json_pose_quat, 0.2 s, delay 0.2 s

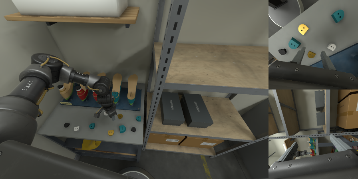R 75 -215 -26, 99 9 10, 11 -11 -99, 110. L 439 260 95, 1 1 -100, 59 81 1, 54. Base. Camera 128 19 748, 67 16 -73, 23 -97 0
{"right": {"position": [0.075, -0.215, -0.026], "rotation": [0.517, -0.522, 0.419, -0.533], "gripper": 0.110}, "left": {"position": [0.439, 0.260, 0.095], "rotation": [0.002, 0.311, 0.950, 0.004], "gripper": 0.054}, "base": [0.000, 0.000, 0.000]}

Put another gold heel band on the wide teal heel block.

{"left": {"position": [0.359, 0.245, 0.052], "rotation": [0.001, 0.539, 0.842, 0.003]}}
